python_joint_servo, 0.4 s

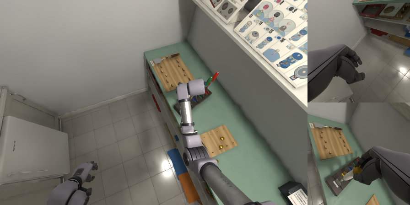R joints 25 -5 84 -27 -79 37, 599 -292 324, 0 1 -100, 79 -62 -1, 16, tips 14 31 124, 22 64 125, 5 62 125, -12 42 56, -28 39 51. L joints -50 28 132 10 -55 20, 195 337 214, -21 0 -98, -98 4 21, 26, tips 15 -26 124, 22 -68 126, 5 -68 126, -11 -40 66, -27 -38 59. Torso joints 761. Base. Camera 221 -7 993, 44 -5 -90, -11 -99 0
right.servo_j([0.438, -0.096, 1.464, -0.473, -1.387, 0.649])
right.gripper.move(0.016)
right.move_thumb(0.014, 0.031, 0.124)
right.move_index(0.022, 0.064, 0.125)
right.move_middle(0.005, 0.062, 0.125)
right.move_ring(-0.012, 0.042, 0.056)
right.move_little(-0.028, 0.039, 0.051)
left.servo_j([-0.868, 0.489, 2.304, 0.180, -0.968, 0.344])
left.gripper.move(0.026)
left.move_thumb(0.015, -0.026, 0.124)
left.move_index(0.022, -0.068, 0.126)
left.move_middle(0.005, -0.068, 0.126)
left.move_ring(-0.011, -0.040, 0.066)
left.move_little(-0.027, -0.038, 0.059)
torso.move(0.761)
base.move(0.000, 0.000, 0.000)

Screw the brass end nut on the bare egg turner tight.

right.servo_j([0.673, -0.159, 1.006, -0.777, -1.706, 1.556])
right.gripper.move(0.002)
right.move_thumb(0.017, 0.047, 0.119)
right.move_index(0.021, 0.055, 0.123)
right.move_middle(0.005, 0.055, 0.122)
right.move_ring(-0.011, 0.041, 0.057)
right.move_little(-0.027, 0.040, 0.051)
left.servo_j([-0.870, 0.492, 2.304, 0.181, -0.966, 0.347])
left.gripper.move(0.027)
left.move_index(0.023, -0.068, 0.126)
left.move_ring(-0.012, -0.040, 0.065)
